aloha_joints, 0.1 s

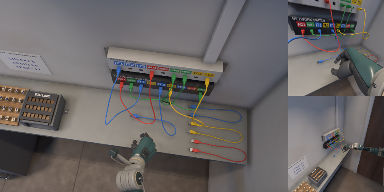R joints 0 54 -4 113 23 -55 77, 555 -343 993, 44 30 -85, 75 -64 16, 9, tips 15 29 125, 15 64 125, 6 43 74, -10 40 66, -21 39 59. Torso joints 790. Base. Camera 303 -402 2076, 38 6 -93, 15 -99 0
[0.005, 0.934, -0.067, 1.970, 0.408, -0.956, 1.343, 0.10, 0.015, 0.029, 0.125, 0.015, 0.064, 0.125, 0.006, 0.043, 0.074, -0.010, 0.040, 0.066, -0.021, 0.039, 0.059, 0.790, 0.000, 0.000, 0.000]

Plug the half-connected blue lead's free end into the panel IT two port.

[0.109, 0.979, -0.188, 1.905, 0.522, -0.942, 1.194, 0.10, 0.015, 0.029, 0.124, 0.015, 0.064, 0.125, 0.006, 0.043, 0.074, -0.010, 0.040, 0.066, -0.021, 0.039, 0.059, 0.790, 0.000, 0.000, 0.000]
